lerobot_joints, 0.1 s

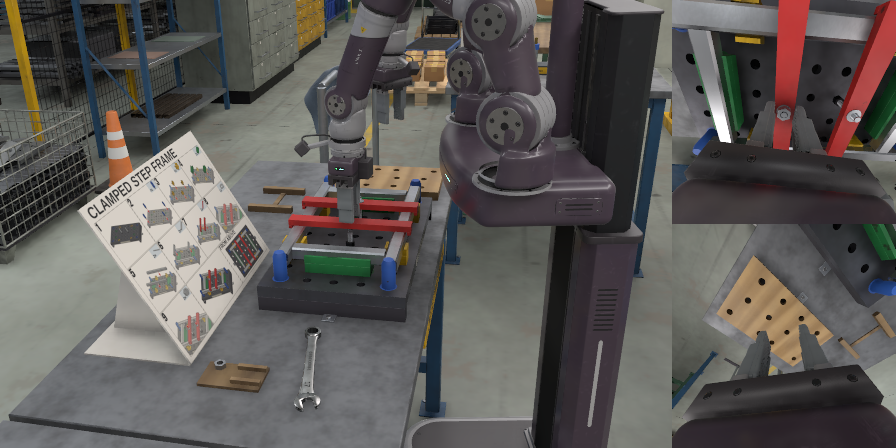R joints 48 -3 27 125 0 31 0, 233 -384 180, 0 0 -100, 75 67 0, 42. L joints -30 13 36 107 0 23 -167, 336 27 101, 0 0 -100, -30 -95 0, 27. Torso joints 728. Base. Camera 316 1304 643, 3 -91 -40, -100 -2 -3
{"right_j1.pos": 48.5, "right_j2.pos": -2.9, "right_j3.pos": 27.4, "right_j4.pos": 124.5, "right_j5.pos": 0.0, "right_j6.pos": 30.6, "right_j7.pos": -0.3, "right_grip.pos": 44, "left_j1.pos": -30.3, "left_j2.pos": 13.3, "left_j3.pos": 36.4, "left_j4.pos": 107.1, "left_j5.pos": 0.0, "left_j6.pos": 23.2, "left_j7.pos": -167.4, "left_grip.pos": 29, "t1.pos": 728.0, "forward.pos": 0.0, "left.pos": 0.0, "turn_left.pos": 0.0}

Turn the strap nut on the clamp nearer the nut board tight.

{"right_j1.pos": 48.5, "right_j2.pos": -2.9, "right_j3.pos": 27.4, "right_j4.pos": 124.5, "right_j5.pos": 0.0, "right_j6.pos": 30.6, "right_j7.pos": -0.3, "right_grip.pos": 44, "left_j1.pos": -30.3, "left_j2.pos": 13.4, "left_j3.pos": 36.4, "left_j4.pos": 107.0, "left_j5.pos": 0.0, "left_j6.pos": 23.2, "left_j7.pos": -160.1, "left_grip.pos": 29, "t1.pos": 728.0, "forward.pos": 0.0, "left.pos": -0.1, "turn_left.pos": 0.0}
